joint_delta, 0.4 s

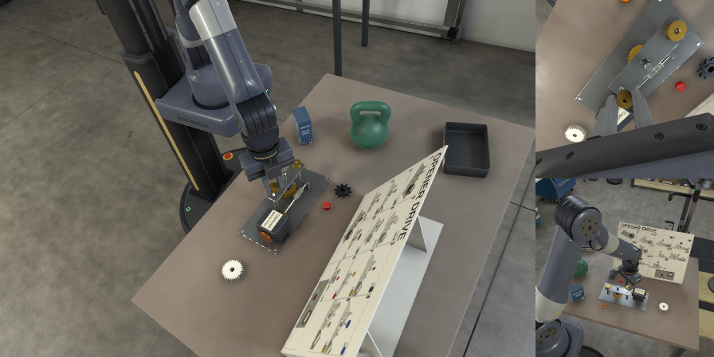R joints 37 37 95 0 47 2, 400 -257 840, 0 -1 -100, 63 78 0, 22. Torso joints 451. Base. Camera 754 -677 1541, -42 48 -77, 86 48 -17

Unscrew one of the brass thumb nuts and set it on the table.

R456557394498551707478 B500500500
